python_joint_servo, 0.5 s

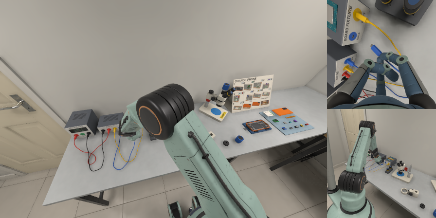R joints -35 39 99 -55 25 -94, 503 288 831, 41 -4 -91, -91 6 -41, 12, tips 0 27 99, 3 4 144, -11 2 147. Torso joints 247. Base. Camera 54 192 1498, 70 -16 -70, -22 -98 0
arm.servo_j([-0.603, 0.674, 1.729, -0.955, 0.432, -1.646])
arm.gripper.move(0.012)
arm.move_thumb(0.000, 0.027, 0.099)
arm.move_index(0.003, 0.004, 0.144)
arm.move_middle(-0.011, 0.002, 0.147)
torso.move(0.247)
base.move(0.000, 0.000, 0.000)

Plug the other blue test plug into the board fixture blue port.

arm.servo_j([-0.548, 0.767, 1.549, -0.791, 0.420, -1.924])
arm.gripper.move(0.011)
arm.move_index(-0.005, 0.000, 0.139)
arm.move_middle(-0.007, 0.004, 0.146)
